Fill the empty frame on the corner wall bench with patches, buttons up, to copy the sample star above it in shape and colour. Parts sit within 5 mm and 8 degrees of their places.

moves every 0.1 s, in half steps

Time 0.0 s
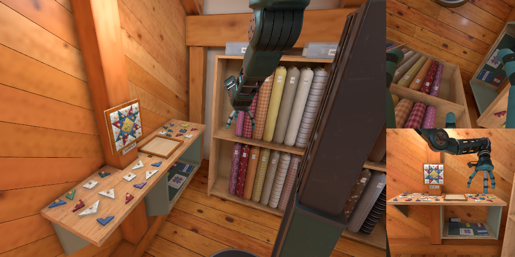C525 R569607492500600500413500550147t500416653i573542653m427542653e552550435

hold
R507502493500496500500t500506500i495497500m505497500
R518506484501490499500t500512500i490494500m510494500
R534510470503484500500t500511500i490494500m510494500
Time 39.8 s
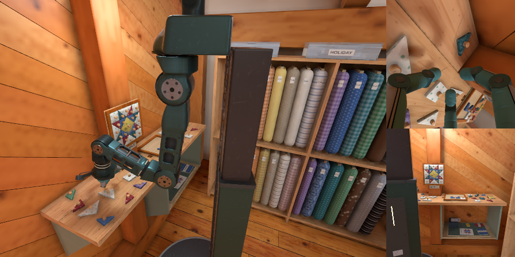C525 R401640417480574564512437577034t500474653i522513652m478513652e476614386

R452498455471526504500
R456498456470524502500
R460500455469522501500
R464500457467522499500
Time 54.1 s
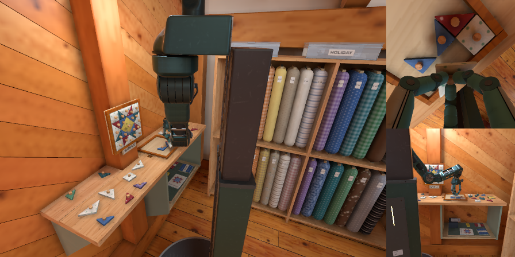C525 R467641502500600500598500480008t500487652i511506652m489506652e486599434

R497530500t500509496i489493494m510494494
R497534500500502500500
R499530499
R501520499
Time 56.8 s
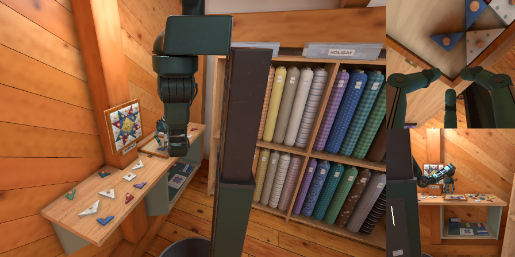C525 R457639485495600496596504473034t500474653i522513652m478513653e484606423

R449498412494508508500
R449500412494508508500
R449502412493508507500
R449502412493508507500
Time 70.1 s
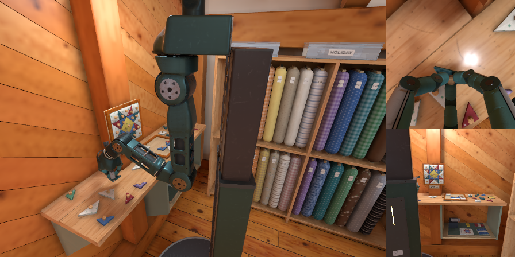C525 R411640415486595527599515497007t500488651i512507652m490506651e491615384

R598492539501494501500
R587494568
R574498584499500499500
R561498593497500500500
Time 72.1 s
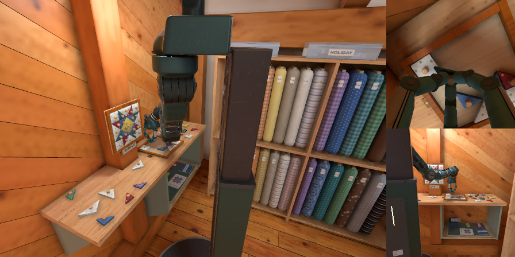C525 R433641508488598513599510512007t500488651i511507652m490506651e474595438

R464502511502496496500i482491489m515493491
R483502505t500509495i485492491m513494493
Rt500507497i487494493m511496495
R499498499501500501500i487494493m511496495
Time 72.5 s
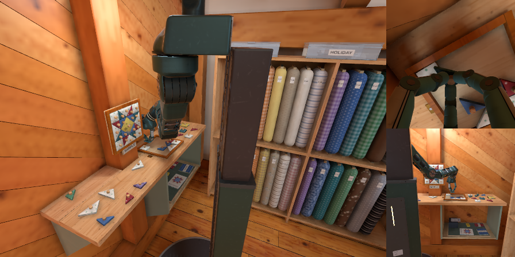C525 R430641509490599514599508513008t500488652i512507652m490506651e471592441

Ri487494493m511496494
Ri487494493m511496494
R500504500i487494493m511496494
R500520500500502500500i487494493m511496494
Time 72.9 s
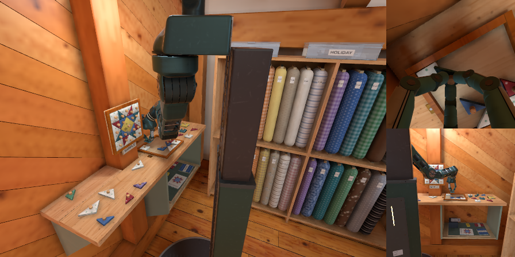C525 R430641509489598514599509513008t500488652i512507652m490506651e471592440

R500534500i487494493m511496494
R499536499500502500500i487494493m511496494
R499528499i487494493m511496494
R500520497i487494493m511496494
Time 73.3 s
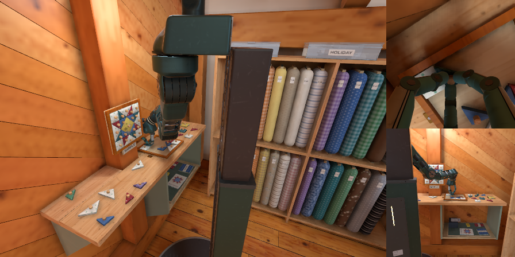C525 R430648509489598514599509512008t500488652i512507652m490506651e471593440

R500512497i487494493m511496494
R499508499t500508496i487494493m511496494
R499506499i487494493m511496494
R500504500i487494493m511496494
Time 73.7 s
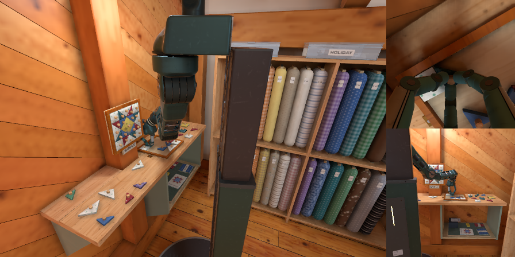C525 R430650509489598514599509512008t500488652i512507652m490506651e471593439

Ri487494493m511496494
Rt500509495i485493491m512496493
Rt500510494i483492490m514495492
Rt500508496i487493493m511496494
Rt500503499i495498498m504498498
R500500500500502500500t500499500i501500500m499500500
Rt500499500i501501500m499501500
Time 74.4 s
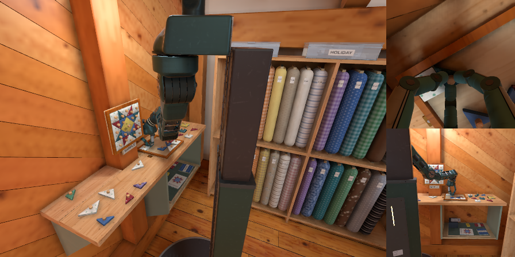C525 R430650509489598514599509511010t500486652i513507652m489506651e471593439

R500498500500500500500t500498500i502501500m498501500
R500496500500498500500t500498500i502501500m498501500
R500490500t500494500i505503500m494503501
R500480500t500490500i508505500m491505501
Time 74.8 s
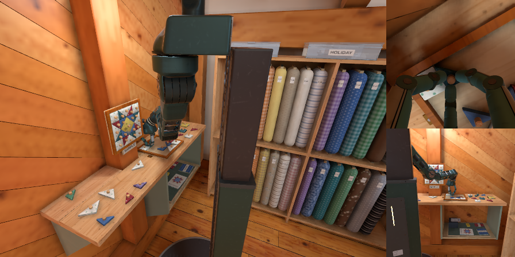C525 R430648509489598514599509512018t500482652i516509652m486508651e471593439

R501470499m491505501
R510466496t500494500m494503501
R522466494499500501500m497502501
R542474487496500504500
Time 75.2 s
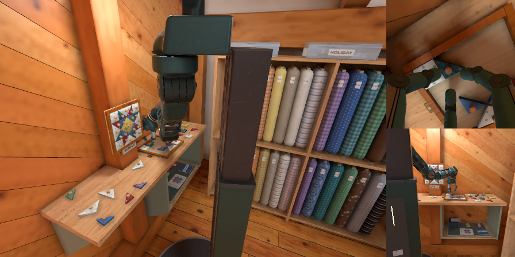C525 R433641508488598514599510512034t500474652i522513652m479512652e473594439

R561482475496498504500
R578488455496498504500
R581490434496498504500
R562494410494496502500
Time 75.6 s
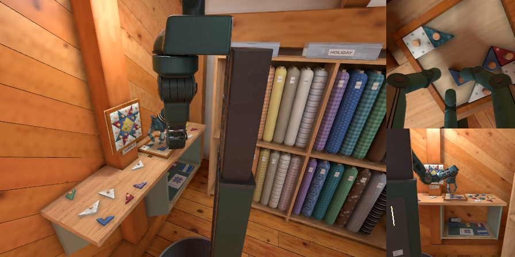C525 R448639497485598511598513513034t500474652i522513652m478513652e481600432

R536498393
R510502384499494499500
R495504382499494499500
R483504384497494497500
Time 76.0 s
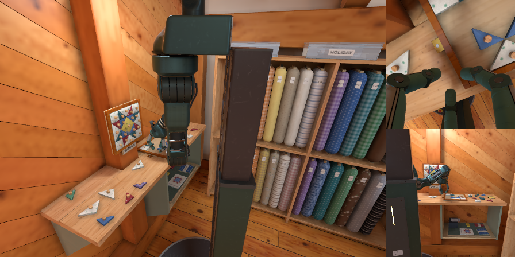C525 R450639473485598510598513517034t500474652i522513652m478513652e484610413

R477504387497494497500
R470504388497492497500
R467502387497492497500
R463502389497494497500
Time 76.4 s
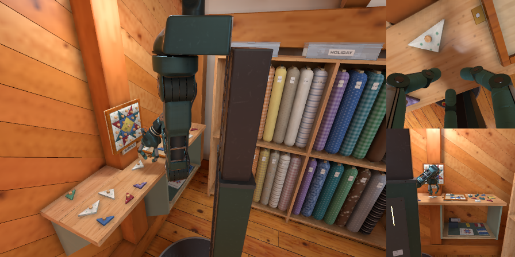C525 R444639450487599508597511522034t500474652i522513652m478513652e485614394

R460502391497494497500
R457502394497492497500
R454502394497490497500
R447502398497490497500
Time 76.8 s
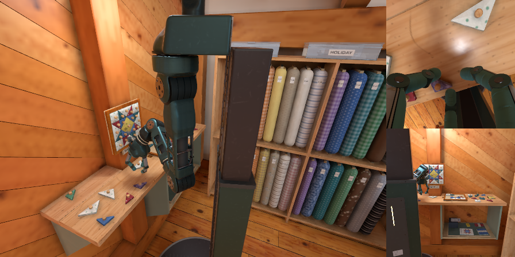C525 R434640427490599507596508527034t500474652i522513652m478513652e490615381

R438502403496490496500
R429502408496490496500
R423504413496490496500
R422506414495490497500
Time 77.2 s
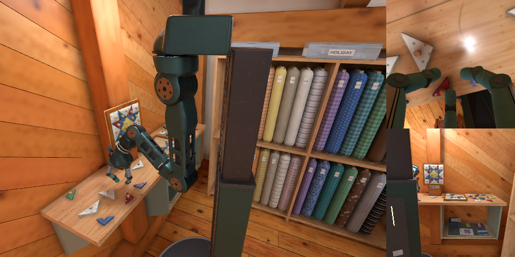C525 R420640408494600504594504534034t500474652i522513652m478513652e492614382

R419506414495490497500
R419510414495492494500
R422512417495492494500
R429512426496492496500
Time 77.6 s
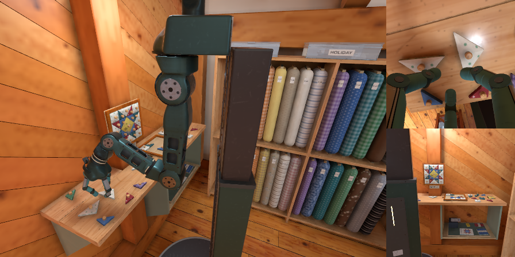C525 R404643390498600501592501540034t500474652i522513652m478513652e481614386

R441510440497494497500
R459508456499496499500
R473504473
R488500487499498501500
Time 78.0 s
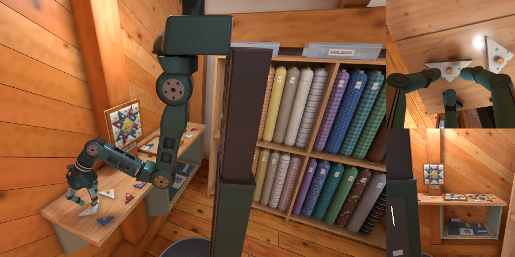C525 R396644382500600501591500542034t500474652i522513652m478513652e473613386

R497500497
hold
hold
R500518500t500502500i498499500m502499500
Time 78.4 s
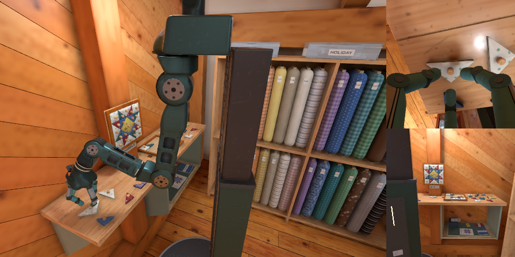C525 R396644382499600500591500542034t500474652i522513652m478513652e473613386

R500536500t500507500i493496500m507496500
R500540500t500511501i490494500m510494500
R500532500t500511501i490494500m509495500
R500518500t500502499i496498498m504498498
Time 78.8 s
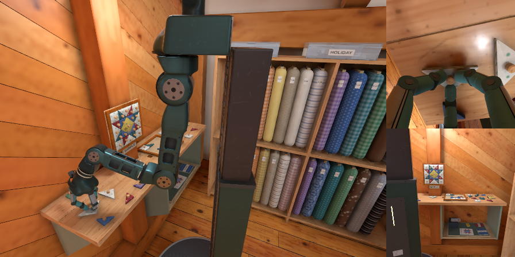C525 R396651382499600500591501542012t500486653i513507653m487507653e475614385

R500508500t500507496i490494495m510494495
R501508501t500512494i484491491m516491491
Rt500514494i482490490m518490490
R500504500
R500500500
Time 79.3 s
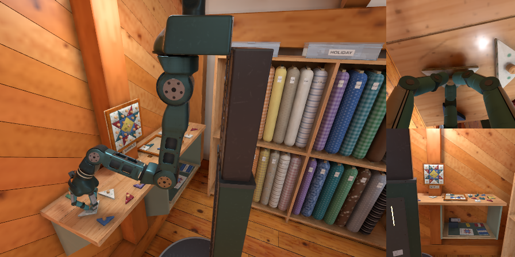C525 R396652382499600500591501542008t500488651i510506651m489506651e475614385

R500490500
R501476501
R507460507500502500500
R516454518500506500500
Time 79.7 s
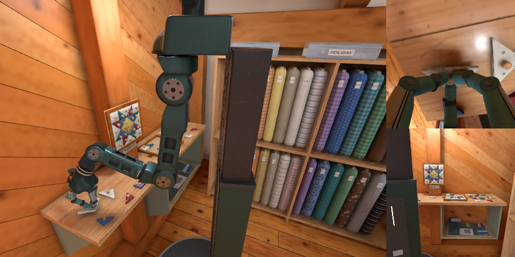C525 R397647382499600500591500542008t500488651i511506651m490506651e475614386

R531460532500512500500
R545474545500518503500
R561482563500524503500
R575486575500528503500
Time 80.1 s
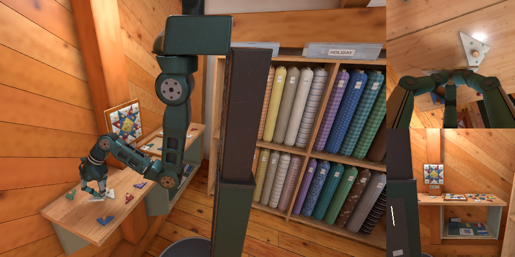C525 R406641391497600500595502530008t500488651i511506651m490506651e481614386

R579490580501530501500
R578494583503530503500
R575496585503532503500
R572498588503532500500
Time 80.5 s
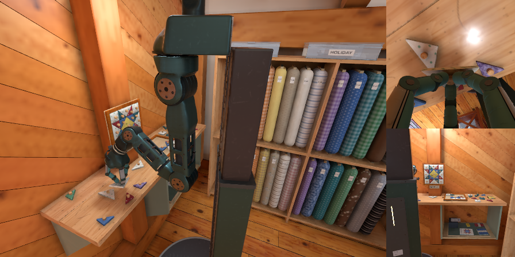C525 R422639409495600501599505509007t500488651i511506651m490506651e493614382

R564500593501532499500
R553500600501530499500
R546500606501530499500
R541500610502530496500
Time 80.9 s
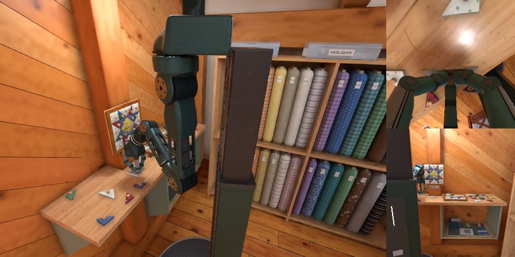C525 R434639429495600502599505486007t500488651i511506651m490506651e491614381

R536500610500530497500
R534500611500528497500
R533500613500528497500
R533500613500528497500
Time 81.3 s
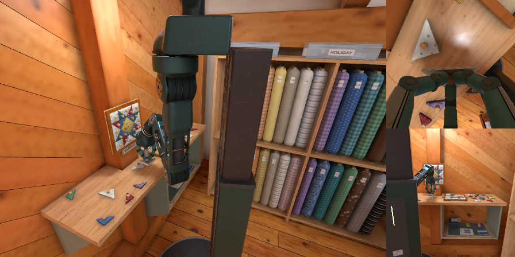C525 R441639452497600502594504466007t500488651i511506651m490506651e484614392

R531498611501528499500
R531498611501526499500
R527498609499526499500
R524496612499526499500
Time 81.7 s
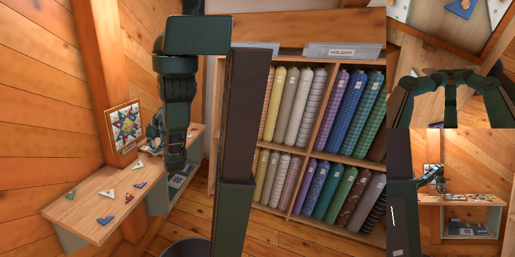C525 R448639475498600501586503448007t500488651i511506651m490506651e481611408

R520496613500526500500
R517498613501526499500
R516498611501528499500
R514498613501528499500
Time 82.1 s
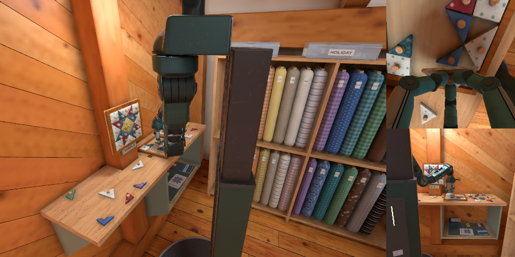C525 R452638498498600500574501433007t500488651i511506651m490506651e479604426

R514502613501526499500
R514508610500526497500
R514510597501524499500
R511510581503520500500
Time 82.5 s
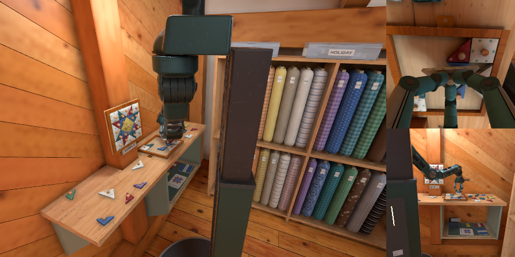C525 R455640521500600499560500420007t500488651i511506651m490506651e477591443

R508508557503514500500
R502504536501508499500
R499502517501504499500i483491490m517491490
R498500504503502500500i483491490m517492490
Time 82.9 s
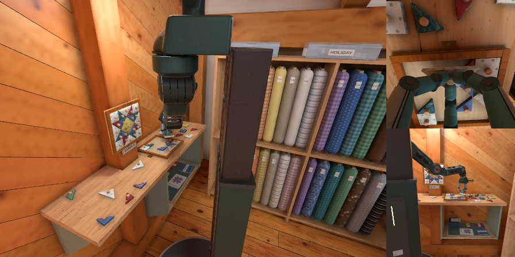C525 R457641530500600499554499416007t500488651i511506651m490506651e477584450

R500500500i483491490m517492490
Ri483491490m517492490
R500502500i483491490m517492490
R497516500i483491490m517492490
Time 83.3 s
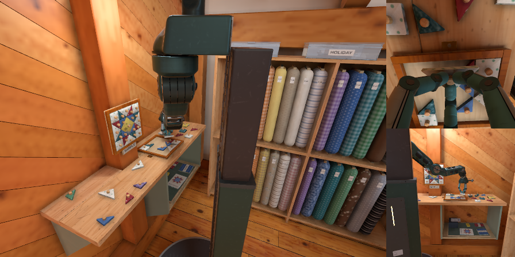C525 R457641530500600500554500416007t500488651i511506651m490506651e477584449

R497532500i483491490m517492490
R497534500i483491490m517492490
R497528500i483491489m518492489
R500518500i482491489m518492489
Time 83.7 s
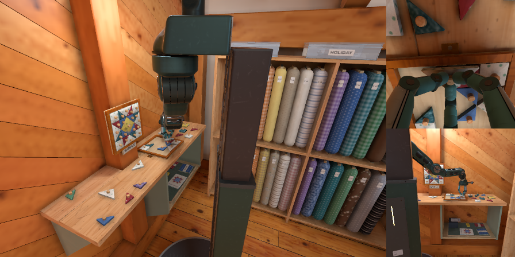C525 R456647530500600500554500416007t500488651i511506651m490506651e476584450

R506512500i482491489m518492490
R506510500i483491490m518492490
R503508500i483492490m518492490
R500504500i483492489m518492489
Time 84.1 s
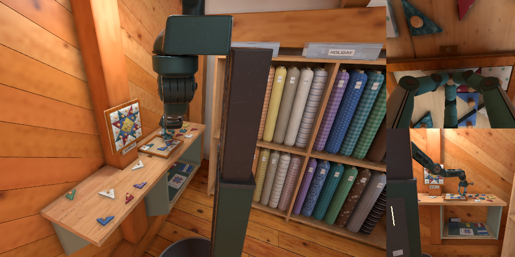C525 R457650530500600500554500416007t500487651i510506651m490506652e477584450

Ri482492489m518492489
Ri482492489m518492489
Ri483492489m518492489
Rt500509496i487494493m513494493
Rt500503499i495498498m505498498
R500500500500502500500t500499500i501500500m499500500
R500500500500500500500t500499500
R500500500t500498500i501501500m499501500
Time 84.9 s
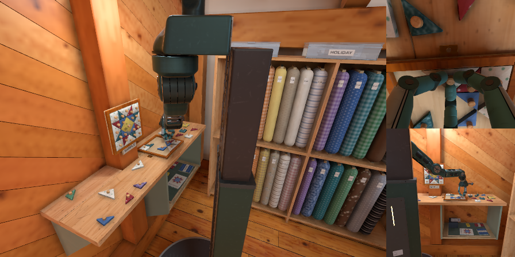C525 R457650530500600500554500416011t500486652i512507652m488507652e477584450

R500498500t500498500i502501500m498501500
R500494500t500494500i506503500m494503500
R500484500t500491500i509505500m490506500
R500472500500498500500t500492500m492505500
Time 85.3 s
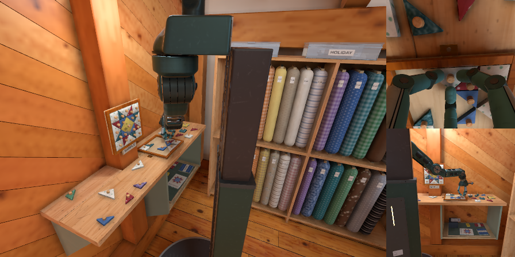C525 R457647530500600500554500416026t500478652i518510652m481511652e477584450

R502462493i506503501
R501456483500494500500t500497501
R502460469499488499500
R503464452497484500500
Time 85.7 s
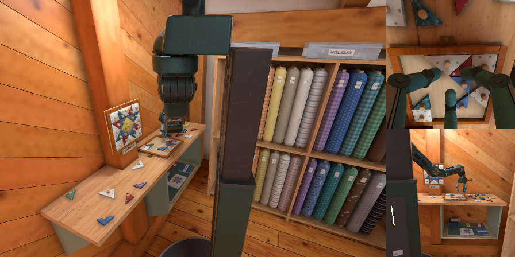C525 R457639525500600500559500419034t500474653i522513653m478513652e477587447

R506464434499480501500
R506460422499474501500
R507460417499472499500
R507460414499472499500
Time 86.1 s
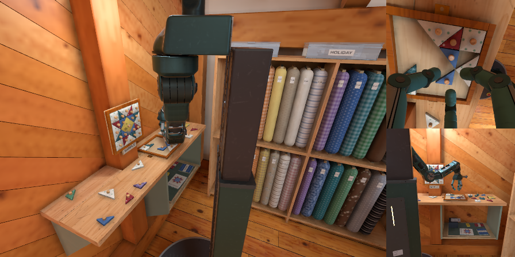C525 R459631509500600501573501431034t500474653i522513653m478513652e480596437

R507462414497474500500
R507462417497474500500
R507466427497476500500
R505472439497480500500
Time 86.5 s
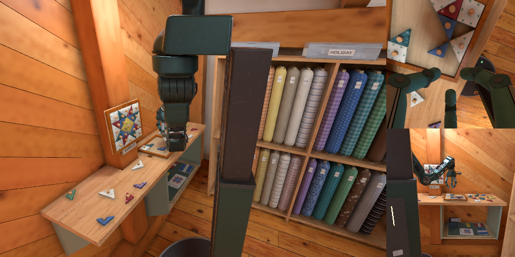C525 R460623493500600501584501445034t500474653i522513653m478513652e481602429

R504480456497486500500
R502488472497492500500
R501496489499496501500
R500500497
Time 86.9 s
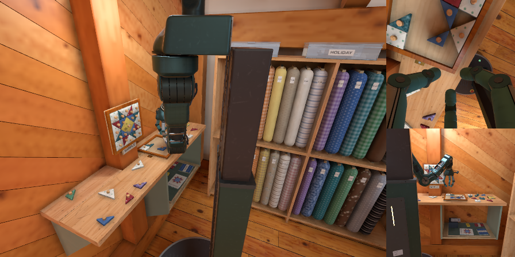C525 R460621488499600501587501450034t500474653i522513653m478513652e482604427

R500500500
hold
hold
B499500497
B498500491
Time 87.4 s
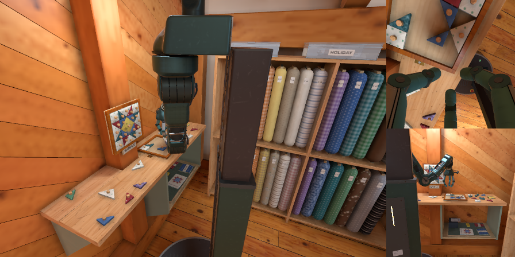C525 R461621488499600500586501450034t500474653i522513653m478513652e482603427

B497500483
B496500476
R503500500 B494500470
B492500463
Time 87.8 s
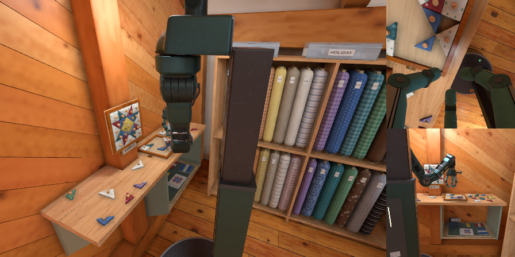C525 R471621491499600500582501443034t500474653i522513653m478513652e487603428

B491500457
B490500451
B489501446
B488501440
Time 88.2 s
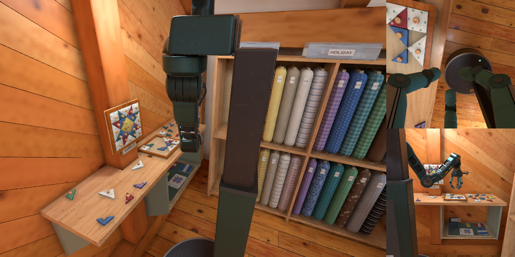C525 R492621494499600500573501432034t500474653i522513653m478513652e498603430

B487501436
B486501432
R503500500 B485501427
B484501423
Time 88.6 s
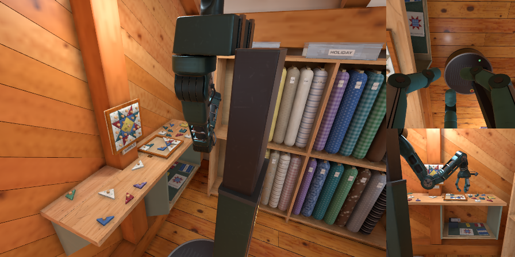C525 R521621494499600500558501418034t500474653i522513653m478513652e513603429

B484501420
B483501417
B483502415
B482502413
